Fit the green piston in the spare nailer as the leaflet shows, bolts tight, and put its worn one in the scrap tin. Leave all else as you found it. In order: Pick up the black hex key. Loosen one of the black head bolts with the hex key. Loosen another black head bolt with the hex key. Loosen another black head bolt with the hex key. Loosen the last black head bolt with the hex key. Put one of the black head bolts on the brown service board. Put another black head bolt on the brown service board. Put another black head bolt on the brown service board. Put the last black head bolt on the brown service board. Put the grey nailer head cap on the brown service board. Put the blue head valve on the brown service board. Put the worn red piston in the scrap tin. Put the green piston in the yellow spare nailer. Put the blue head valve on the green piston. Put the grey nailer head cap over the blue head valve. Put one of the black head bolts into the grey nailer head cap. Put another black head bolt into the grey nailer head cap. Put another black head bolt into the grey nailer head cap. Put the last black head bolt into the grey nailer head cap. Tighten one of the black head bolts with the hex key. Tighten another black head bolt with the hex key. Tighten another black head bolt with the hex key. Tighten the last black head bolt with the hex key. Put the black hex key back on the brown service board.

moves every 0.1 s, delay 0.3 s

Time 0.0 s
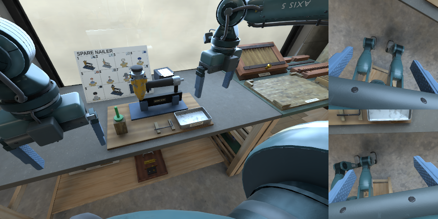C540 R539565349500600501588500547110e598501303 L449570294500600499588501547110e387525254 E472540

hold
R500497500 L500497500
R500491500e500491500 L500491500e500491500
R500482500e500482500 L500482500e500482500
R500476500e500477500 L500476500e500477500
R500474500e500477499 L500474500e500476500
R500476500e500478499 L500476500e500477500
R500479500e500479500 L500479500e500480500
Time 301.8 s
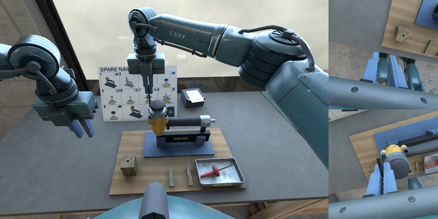C542 R486575356500600500600500491004e548528314 L444581311500600500600500504019e379520274 E497542

R501502499499556500500
R500502499499556499500
R501502498500556500500
R500502498500555500500e502493499
R500502499499555500500
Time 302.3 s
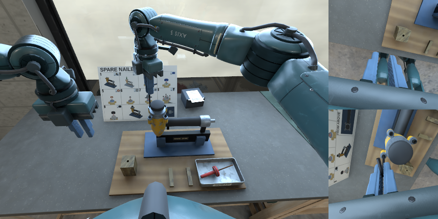C542 R486575356500600500535500406004e548527314 L444581311500600500600500504019e379520274 E497542

R499502499499555499500
R498502498500555499500
R499502498500556500500
R498502499500556500500
R499502500499555500500
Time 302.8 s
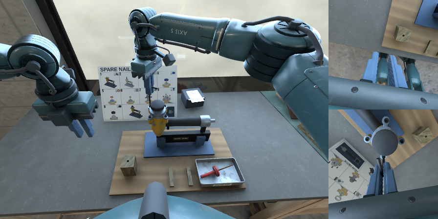C542 R486575355501600500439501421004e549524313 L444581311500600500600500504019e379520274 E497542

R499502500499555500500
R498502500500556500500
R498502500500556499500
R498502500500556499500
R499502501499556500500
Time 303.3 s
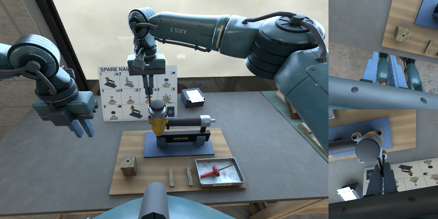C542 R486575354500600500400500500004e549522313 L444581311500600500600500504019e379520274 E497542

R499502502499555500500
R499502501500555499500
R499502501500556499500
R500501501500552500500
R500498501500533500500
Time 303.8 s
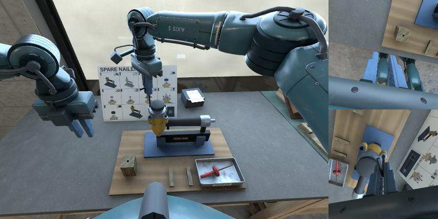C542 R485575355500600500448500585004e547520312 L444581311500600500600500504019e379520274 E497542

R500494500500509500500
R500493499500480500500
R500496499500457500500
R501500499500447500500
R500500499500446500500
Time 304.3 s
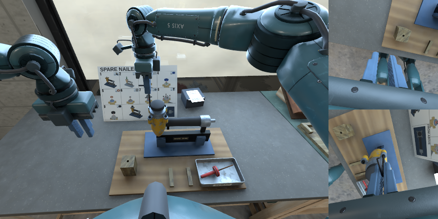C542 R485574355500600500499500600004e546518311 L444581311500600500600500504019e379520273 E497542

R500500499500445500500
R501500499500446500500
R502500500500446501500
R502500500500446501500
R502500500500445501500
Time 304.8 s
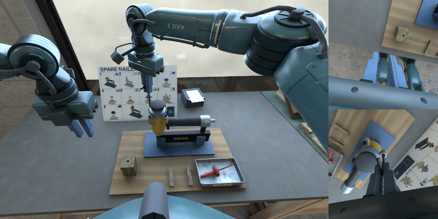C542 R485573354500600500416500555004e547520312 L444581311500600500600500504019e379520273 E497542

R501500500500446500500
R501500501500446501500
R501500501501446501500
R502500501501445501500
R501500501500445500500
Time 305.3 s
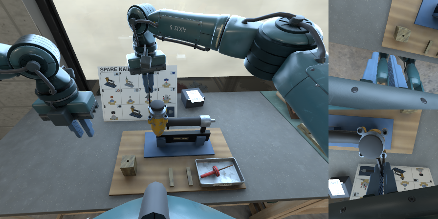C542 R486573354500600500409500458004e548523313 L444581311500600500600500504019e379520273 E497542

R500500501500446500500
R499500501500445500500
R500500502500445500500
R500500502500445501500
R500500501500446501500
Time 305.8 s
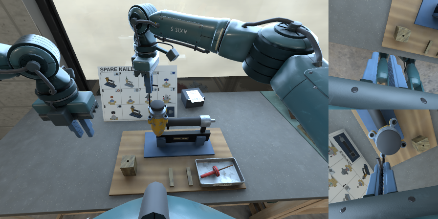C542 R486573355500600500487500401004e549525314 L444581311500600500600500504019e379520273 E497542

R499500501500446500500e498499499
R498500501500445500500
R499500501501445501500
R499500501500446501500
R499500500500446500500
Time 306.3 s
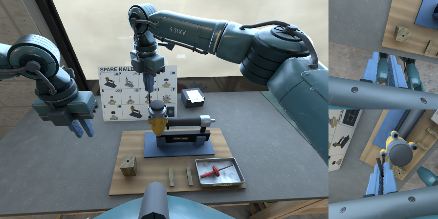C542 R486573356500600500578500437004e548526314 L444581311500600500600500504019e379520273 E497542

R498500500500445500500
R498500499500449500500
R499502500500468500500
R500504500
R500505500500498500500
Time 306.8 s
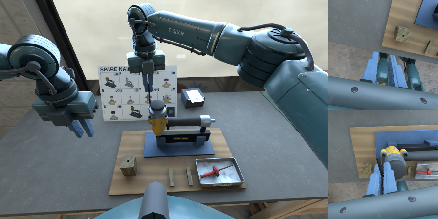C542 R485573356500600500594500533004e547528314 L444581311500600500600500504019e379520274 E497542

R500506500
hold
R500502500
hold
hold
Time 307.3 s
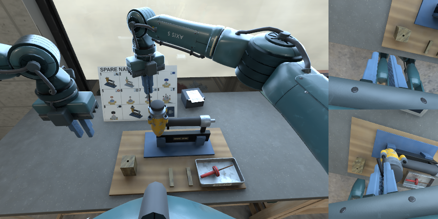C542 R485575356500600500586500550004e547529314 L444581311500600500600500504019e379520274 E497542

R501502500500522500500
R501502500500544500500
R502502500500553500500
R502502500500555500500
R502502500499555500500
R502502500499554500500
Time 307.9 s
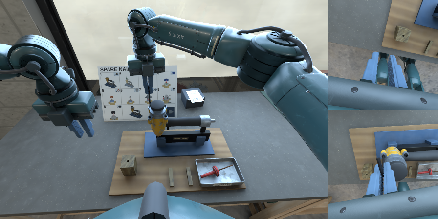C542 R485575356500600500600500502004e548528314 L444581311500600500600500504019e379520274 E497542

R501502499499554499500
R500502498500554499500
R500502498500554499500
R500502498500555500500
R500502499499555500500
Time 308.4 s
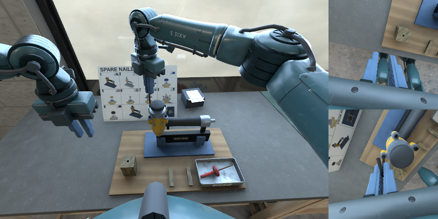C542 R486575356500600500564500423004e548528314 L444581311500600500600500504019e379520274 E497542

R500502499499555500500e501495499
R499502498500555500500
R499502498500554500500
R499502499500554500500
R499502500499554500500
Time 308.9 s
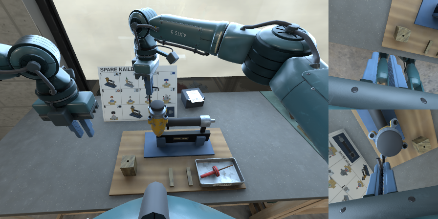C542 R486576355500600500469500405004e549526314 L444581311500600500600500504019e379521274 E497542

R499502500499554500500
R498502500500555499500
R498502500500555499500
R498502500500555499500
R499502501500554500500
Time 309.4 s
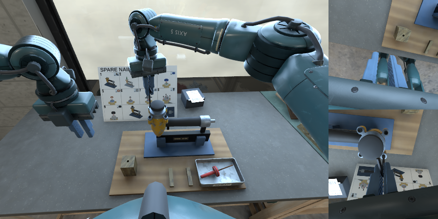C542 R486576354500600500401500484004e548524313 L444581311500600500600500504019e379521274 E497542

R499502501500552500500
R499502501500539500500
R499502500500523499500
R499502500500511499500
R500502500500505500500
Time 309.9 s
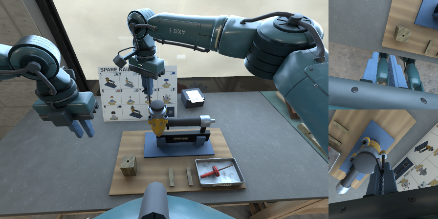C542 R485576355500600500425500567004e548522313 L444581311500600500600500504019e379521274 E497542

hold
hold
R500502500499495499500
R500501500500489499500
R500498500500492500500
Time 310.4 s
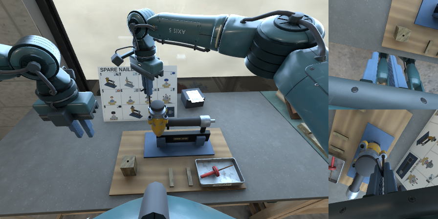C542 R485576355500600501431499573004e548522313 L444581311500600500600500504019e379520274 E497542

R500495500
R500492500
R500492500500496500500
R502494501500476500500
R504495503500456500500
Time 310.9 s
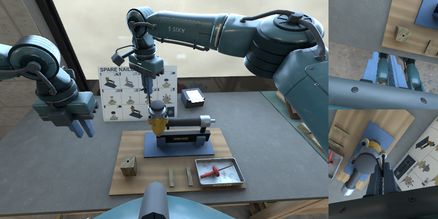C542 R485574354500600500424500565004e547522313 L444581311500600500600500504019e379520273 E497542

R509497506500447501500
R512498507500444501500
R516498507500444501500
R519498505501444500500
R522498501501444500500
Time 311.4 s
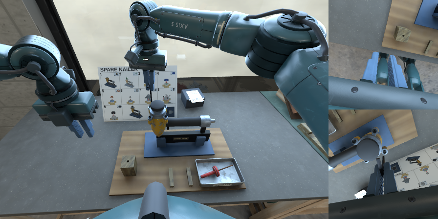C542 R488572356500600500400500507004e548522313 L444581311500600500600500504019e379520274 E497542

R524497497500444500500
R523497491500444500500e527498498
R520497486500444501500e527499498
R514497481500444500500e524500497
R509497479500444500500e518501498
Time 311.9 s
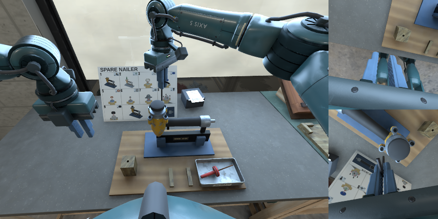C542 R500570356500600500453500412004e561523313 L444581311500600500600500504019e379520273 E497542

R502497480499444500500e512502498
R498497482499445500500e505503500
R495498485500445500500e502502500
R493499488500445500500
R494499492500451500500
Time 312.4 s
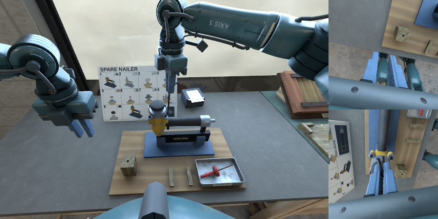C542 R504569347500600500543500410004e570523312 L444581311500600500600500504019e379520273 E497542

R495500496500458500500
R497500499500470500500
R498500500499482500500
R499499500499491500500
R499500499500496500500
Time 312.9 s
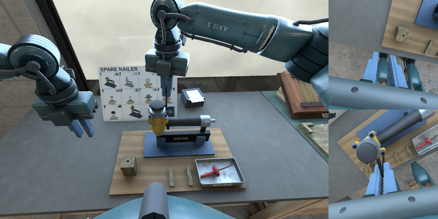C542 R501568342500600500598500481004e569525313 L444581311500600500600500504019e379520273 E497542

hold
R500500500
hold
hold
hold
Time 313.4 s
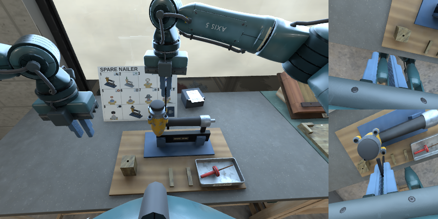C542 R500568342500600500599500490004e568525313 L444581311500600500600500504019e379520273 E497542

R500510500500498500500
R500518499500496500500
R500515500
R500507501
R500505500
R500506499
hold
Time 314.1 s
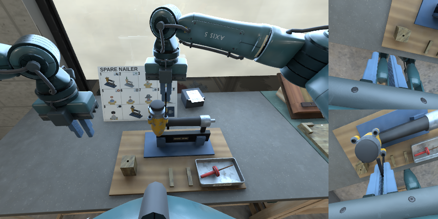C542 R500573342500600500600500493004e569528313 L444581311500600500600500504019e379520273 E497542

hold
hold
R500502500499522500500
R501502499499545500500
R501502498500554500500
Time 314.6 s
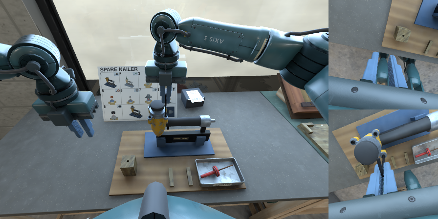C542 R500575342500600501600500493004e569529313 L444581311500600500600500504019e379520273 E497542

R501502498500555500500
R500502499499555500500e500494499
R500502499499556500500
R500502499499555500500
R500502499499555500500
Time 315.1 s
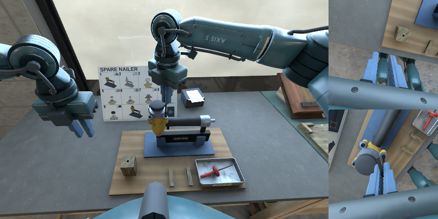C542 R501575342500600501562501422004e570528313 L444581311500600500600500504019e379520274 E497542

R499502498500556500500
R499502499500556500500
R499502499500555500500
R499502499500555500500
R499502499500555500500
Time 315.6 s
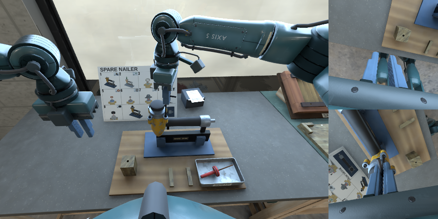C542 R501575341501600501466501406004e570525312 L444581311500600500600500504019e379520274 E497542

R498502500500555500500e499492498
R499502500500556500500
R499502500500556500500
R499502500500555500500
R499502501499555500500
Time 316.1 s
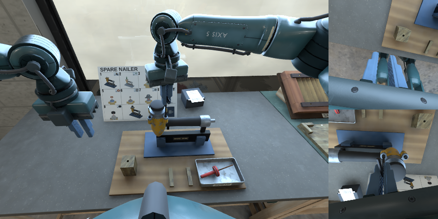C542 R501575341500600500402500480004e570521312 L444581311500600500600500504019e379520274 E497542

R499502501499556499500
R499502502499556499500
R499502501500555499500
R500501501500551499500
R500498501500533499500
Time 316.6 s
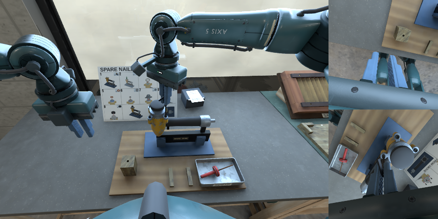C542 R500575341500600500432500573004e569518311 L444581311500600500600500504019e379520274 E497542

R501494500500509500500
R501493500500480500500
R500496499500457500500e501501500
R500500499500447500500
R500500500500446500500
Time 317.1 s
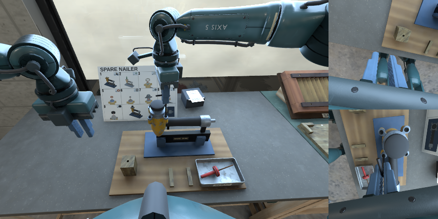C542 R500573341500600500478500598004e568515310 L444581311500600500600500504019e379520273 E497542

R501500500500446501500
R501500500500445501500
R501500499500445501500
R501500499501446500500
R502500500501446501500
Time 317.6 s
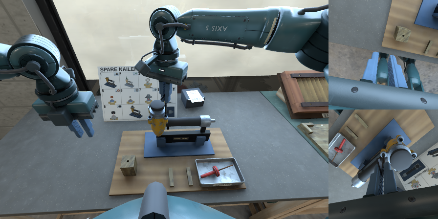C542 R500573341500600500404500527004e569519311 L444581311500600500600500504019e379520273 E497542

R502500501500446501500
R501500501500446500500
R500500501500445500500e499503501
R500500501500445500500
R500500501500446500500
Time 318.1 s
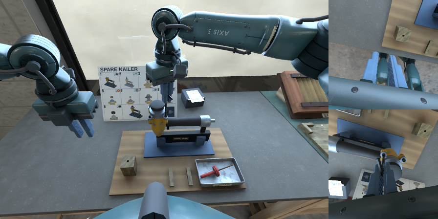C542 R501573341500600500426500433004e570523312 L444581311500600500600500504019e379520273 E497542

R500500501500446501500
R500500501500445501500
R500500501500445500500
R499500501500445500500
R499500501500446500500
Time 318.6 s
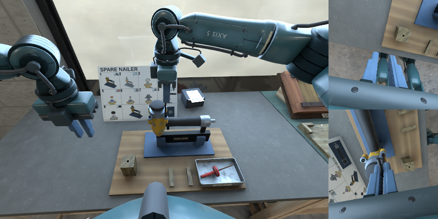C542 R501573341500600500508500400004e570525312 L444581311500600500600500504019e379520273 E497542

R500500501500446501500e500501500
R500500500500445501500
R499500500500445500500
R498500500500445500500
R498500500500446500500
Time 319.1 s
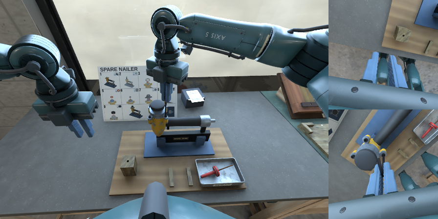C542 R501573342500600500593500464004e570527313 L444581311500600500600500504019e379520273 E497542

R499500500500446501500
R500500500500449501500
R500502500500468500500
R499503500
R500505500500498500500
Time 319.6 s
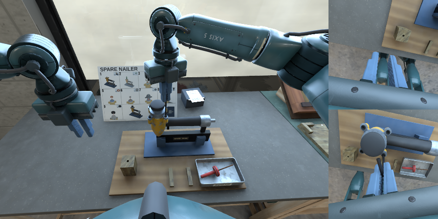C542 R500573342500600500586500551004e569529314 L444581311500600500600500504019e379520273 E497542

R500506500
hold
R500502499
hold
hold
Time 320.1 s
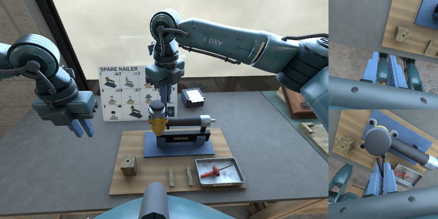C542 R500575342500600500574500567004e569531314 L444581311500600500600500504019e379520273 E497542

R501502500500522500500
R502502500500545500500
R501502500499554499500
R501502500499555499500e501495499
R501502500499556499500
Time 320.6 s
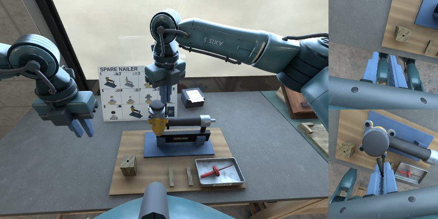C542 R500575342500600501587500549004e569531314 L444581311500600500600500504019e379520274 E497542

R501502499500555500500
R501502499500555500500
R501502499499555500500
R501502499499556500500
R500502499499555500500
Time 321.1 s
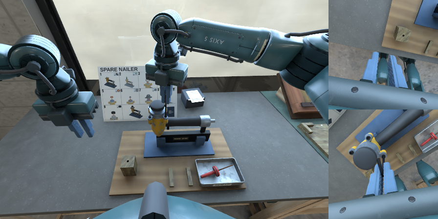C542 R501575342500600501588500452004e570529313 L444581311500600500600500504019e379520274 E497542

R500502498500555500500
R500502498500556500500e500493499
R499502498500556500500
R499502499499555500500
R499502500499555500500
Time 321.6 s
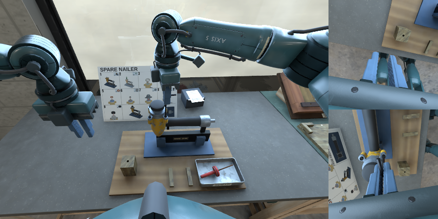C542 R501575341500600501506501400004e570527313 L444581311500600500600500504019e379520274 E497542

R499502499500555500500
R499502499500555500500
R499502500500555500500
R498502500500556499500
R498502500500555499500
